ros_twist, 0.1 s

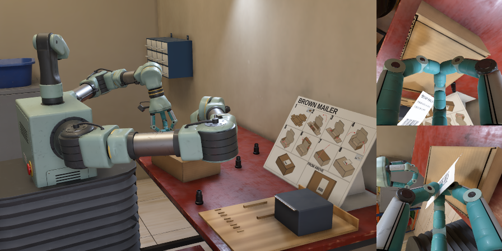R 503 -19 178, 23 83 -51, -26 -46 -85, 0, tips 0 -7 147, 6 4 146, -6 4 146. L 478 183 125, 15 -18 -97, 46 88 -9, 0, tips 0 9 132, 7 -3 132, -7 -3 133. Base. Camera -215 -1323 604, 45 85 -26, 88 -47 -3

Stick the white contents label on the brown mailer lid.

right_twist: {linear: {x: -0.004, y: 0.048, z: 0.028}, angular: {x: -0.16, y: 0.23, z: -0.63}}
right_gripper: {position: 0.000}
right_thumb: {thumb_x: 0.000, thumb_y: 0.000, thumb_z: 0.000}
right_index: {index_x: 0.000, index_y: 0.000, index_z: 0.000}
right_middle: {middle_x: 0.000, middle_y: 0.000, middle_z: 0.000}
left_twist: {linear: {x: 0.064, y: 0.105, z: 0.059}, angular: {x: -0.18, y: -0.01, z: 0.03}}
left_gripper: {position: 0.000}
left_thumb: {thumb_x: 0.000, thumb_y: 0.000, thumb_z: 0.000}
left_index: {index_x: 0.000, index_y: 0.000, index_z: 0.000}
left_middle: {middle_x: 0.000, middle_y: 0.000, middle_z: 0.000}
cmd_vel: {linear: {x: 0.000, y: 0.000}, angular: {z: 0.00}}
